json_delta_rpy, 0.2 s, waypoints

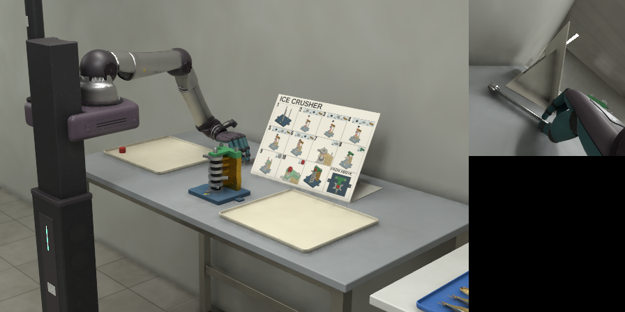R 619 -79 20, 0 -60 -80, -7 -80 60, 0, tips 17 37 124, 17 55 125, 6 45 63, -10 43 56, -22 42 51. Base. Camera -1142 -1862 813, 66 69 -30, 72 -69 0

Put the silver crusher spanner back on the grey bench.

{"arm": {"position": {"x": 0.0, "y": 0.0, "z": 0.1}, "grip": 0.07, "thumb": {"thumb_x": -1.0, "thumb_y": -5.5, "thumb_z": 0.0}, "index": {"index_x": -0.9, "index_y": 6.6, "index_z": 0.1}, "middle": {"middle_x": 0.0, "middle_y": 0.0, "middle_z": 3.5}, "ring": {"ring_x": 0.0, "ring_y": -1.5, "ring_z": 4.0}, "little": {"little_x": 0.5, "little_y": -1.5, "little_z": 2.5}}, "base": {"forward": 0.0, "left": -0.1, "turn_left": 0.0}}
